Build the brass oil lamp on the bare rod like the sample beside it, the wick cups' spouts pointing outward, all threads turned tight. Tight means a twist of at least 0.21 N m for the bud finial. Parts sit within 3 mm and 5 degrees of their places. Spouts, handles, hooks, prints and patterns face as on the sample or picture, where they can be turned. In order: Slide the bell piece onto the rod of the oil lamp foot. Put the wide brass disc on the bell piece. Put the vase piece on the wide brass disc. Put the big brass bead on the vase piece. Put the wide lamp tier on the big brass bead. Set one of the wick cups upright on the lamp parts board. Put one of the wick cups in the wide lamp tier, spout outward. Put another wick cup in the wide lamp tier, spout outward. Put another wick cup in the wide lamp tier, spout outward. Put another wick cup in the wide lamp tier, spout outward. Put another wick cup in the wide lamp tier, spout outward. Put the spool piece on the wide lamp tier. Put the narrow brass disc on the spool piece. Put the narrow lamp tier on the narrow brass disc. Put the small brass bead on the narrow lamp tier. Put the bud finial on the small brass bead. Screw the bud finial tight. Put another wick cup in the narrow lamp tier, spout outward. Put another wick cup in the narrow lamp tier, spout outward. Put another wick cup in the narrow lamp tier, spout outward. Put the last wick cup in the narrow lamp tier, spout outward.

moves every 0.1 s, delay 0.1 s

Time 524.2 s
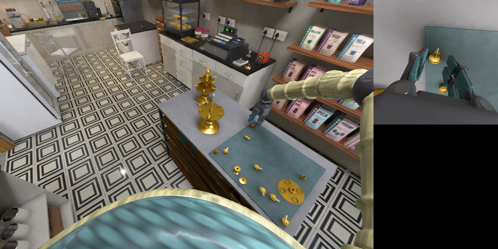C548 R614682415500600499540499408047e616550320

hold
hold
hold
R500503500500499500500
R500507500500498500500
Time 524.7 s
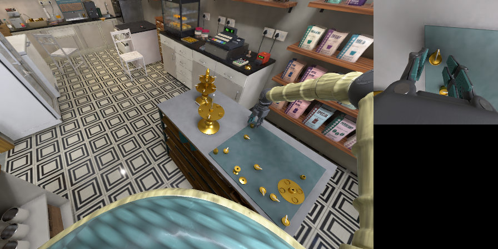C548 R614683415500600499541499409047e616551320

R500509500500498500500
R500509500500498500500
R499509500
R499507500
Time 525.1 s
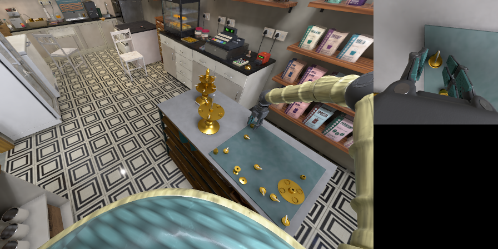C548 R614687415500600499543499410047e616555321

R500504500
hold
hold
R499500500500499500479
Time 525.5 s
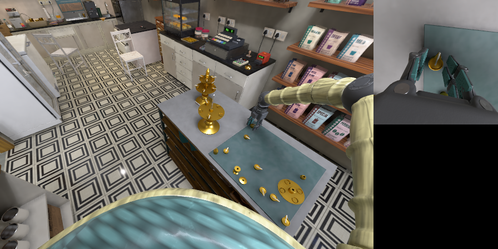C548 R614689415500600499543499410047e616555321

hold
hold
hold
R500498499
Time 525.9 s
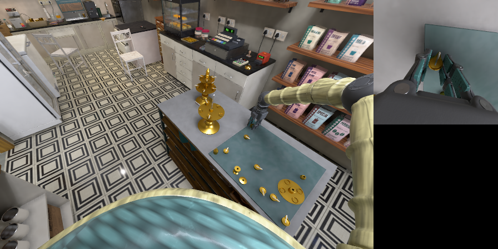C548 R614689415500600499544499410030e616556321

R500492499
R499484500
R492474502
R484466504500499500500e492475499
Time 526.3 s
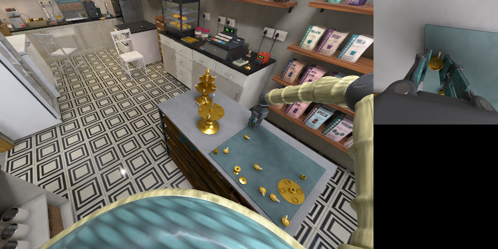C548 R613684415500600499544499410030e616551320

R473465507500498500500e485474502
R464468509500497500500
R460472511500496500500
R458475511500496500500
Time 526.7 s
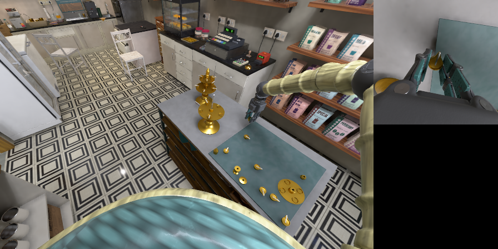C548 R601670418500600500547499412030e609540321

R457477511500496500500
R456478511500496500500
R455477511500496500500e474488508
R456477511500496500500e473488508
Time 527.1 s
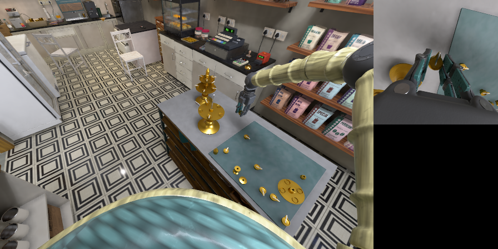C548 R582660423501600500552499415030e599535324

R456478511500496500500e475491507
R456478511500496501500e476493507
R457480510500496501500
R460484510500496500500
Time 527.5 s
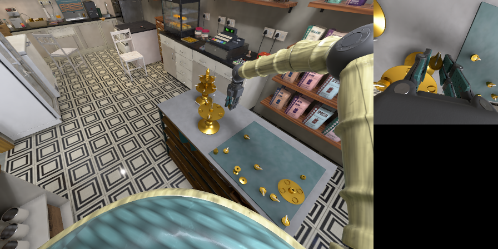C548 R563651428500600499557499418030e588532327

R467491507500497500500
R476499504500498500500
R486505501
R494509499
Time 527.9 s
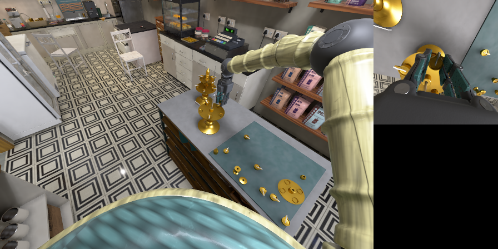C548 R551648430501600499560499420030e582532330

R498506499
hold
R500499500
hold
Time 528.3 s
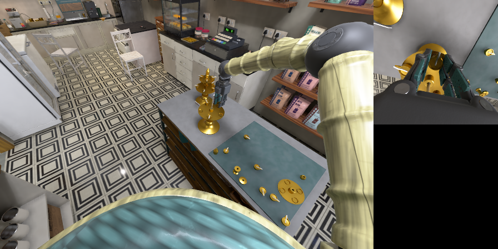C548 R550650430500600500560499420030e582533330

hold
R501501500
R501503500
R500505500
R500505500
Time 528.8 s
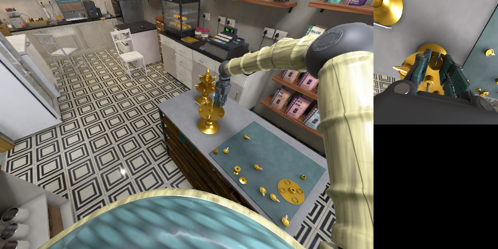C548 R550652430500600499560499420030e582534330

R500505500
R500504500
hold
hold
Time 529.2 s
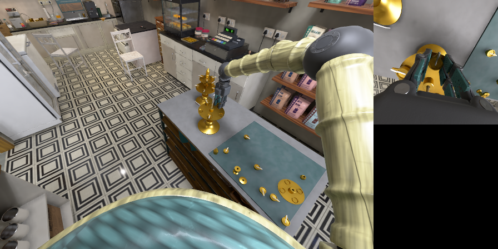C548 R550653431500600500560499420030e582535331

R500501500500499500511
hold
R500501499500500500500
hold
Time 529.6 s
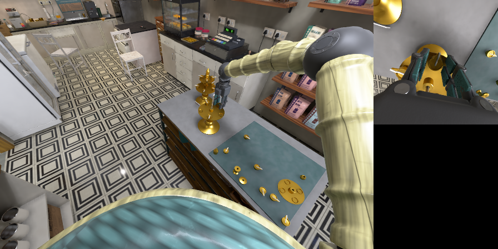C548 R550653430500600499561499421041e582535330

R500497500
R501490502
R504482502500501500500
R509475500500504500500
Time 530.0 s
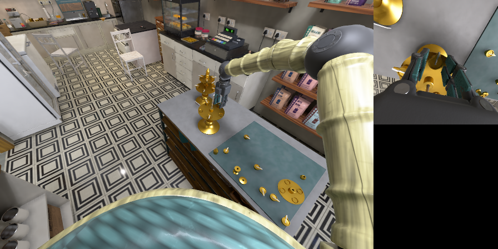C548 R551649431500600499560499420041e582533330

R514475495500508500500e514485490
R520483487500514500500e520484487
R525497479500521500500e519483486
R529509473500528500500
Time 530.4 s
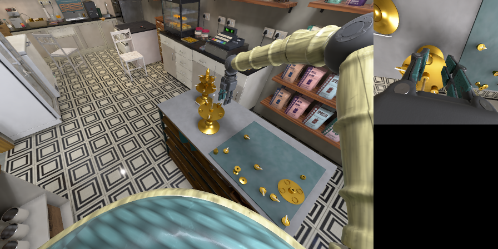C548 R559642426500600500543500410041e589526325

R530519470499532500506e518487487
R531524470499533500500e523495489
R531528470500533500500e520497490
R530529471500533500500
